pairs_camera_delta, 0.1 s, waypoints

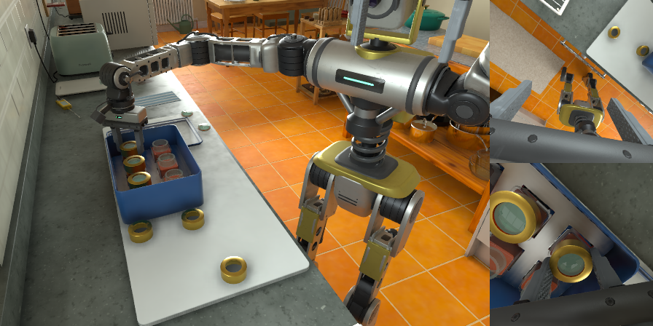R -321 -43 1027, 0 84 55, -97 -12 19, 52. L 207 -160 491, 1 84 55, -74 -36 56, 110. Base. Camera 615, -1 -84 -54

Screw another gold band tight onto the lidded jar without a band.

R: position x=+0 y=+0 z=+0 rotation rx=+0.0 ry=+5.6 rz=+3.7 grip=-4 | L: position x=+0 y=+0 z=+0 | base forward=+0 left=+0 turn_left=+0.0
